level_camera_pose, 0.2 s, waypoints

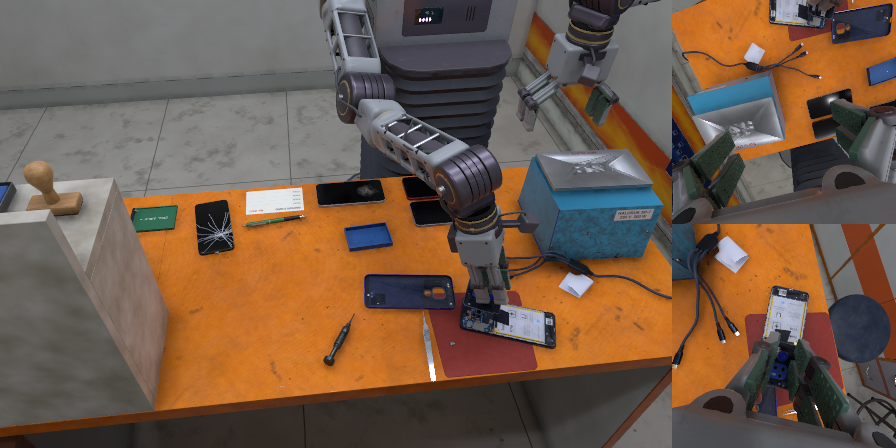R 257 693 541, 32 94 -13, -36 -1 -93, 22. L 382 509 761, 0 100 0, -99 0 -11, 112. Camera 779, -1 71 71, 100 1 0
R564673385532594487464499407022 L595627440500600500401500489112

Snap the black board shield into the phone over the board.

R569677384533594489472498404018
